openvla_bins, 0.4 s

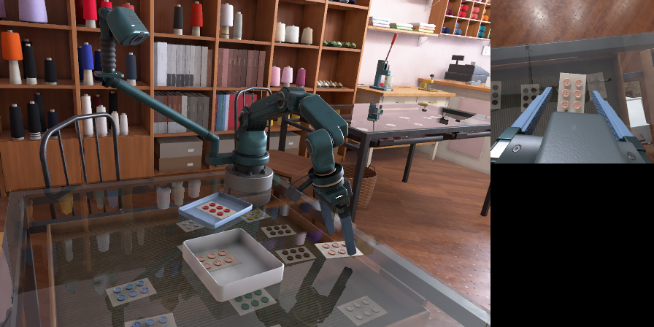R 208 163 814, 28 88 39, 27 32 -91, 80. Camera 426, 8 -94 -32

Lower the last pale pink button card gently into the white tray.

127 137 131 128 126 127 226
